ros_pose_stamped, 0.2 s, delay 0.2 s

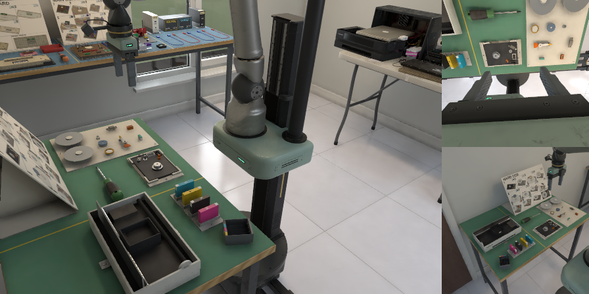R 450 -70 296, 0 0 -100, 1 -100 0, 84. Camera 805 908 677, -50 -69 -52, -82 57 3
pose: {position: {x: 0.4503, y: -0.0698, z: 0.2961}, orientation: {x: -1.000, y: -0.006, z: 0.000, w: 0.000}}
gripper: {position: 0.0840}

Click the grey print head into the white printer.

pose: {position: {x: 0.4330, y: 0.0248, z: 0.2751}, orientation: {x: -0.995, y: -0.104, z: 0.000, w: -0.001}}
